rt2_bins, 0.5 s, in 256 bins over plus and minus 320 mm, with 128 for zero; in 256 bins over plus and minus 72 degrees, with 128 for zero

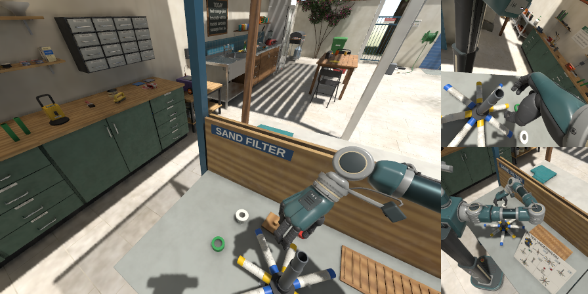R 313 -231 323, -8 4 -100, -23 97 6, 49, tips 15 14 124, 22 79 126, 4 78 126, -10 40 66, -22 39 60. Base. Camera 135 -18 769, 79 -11 -61, -14 -99 0

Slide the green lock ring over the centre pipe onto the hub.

0 165 147 93 122 146 98 71 128 127 128 128 130 128 128 130 128 128 128 128 128 128 128 128 128 128
